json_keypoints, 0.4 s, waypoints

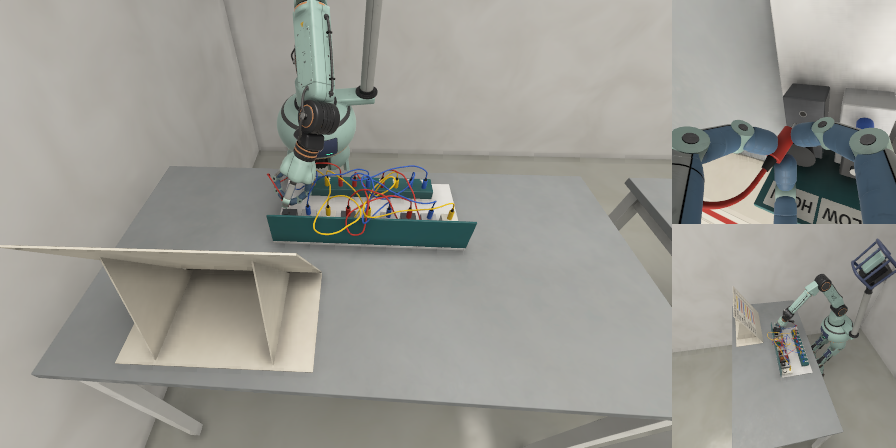R 490 -117 83, 13 -42 -90, 71 67 -22, 14, tips 0 -14 132, 14 7 140, -12 8 132. Base. Camera 1130 -36 688, -67 6 -74, 11 99 -2
{"arm": {"points": [475.2, -66.3, 190.7, 478.3, -128.4, 86.7, 502.2, -105.8, 79.3], "thumb": [0.0, -14.4, 132.2], "index": [14.1, 7.2, 140.3], "middle": [-11.6, 8.4, 132.3]}, "base": [0.0, 0.0, 0.000]}

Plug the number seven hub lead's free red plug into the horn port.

{"arm": {"points": [473.4, -67.5, 185.4, 484.5, -124.5, 79.9, 498.9, -111.2, 76.1], "thumb": [0.0, -9.5, 129.1], "index": [13.4, 6.6, 139.9], "middle": [-6.3, 1.9, 127.4]}, "base": [-0.2, -0.3, 0.000]}
